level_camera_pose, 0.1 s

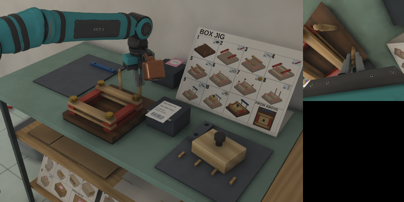R -50 625 1106, 1 100 -1, 89 0 45, 13. Base. Camera 730, 0 54 84, 100 1 0
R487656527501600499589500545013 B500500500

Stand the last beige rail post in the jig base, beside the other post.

R487657526501600499589500545000
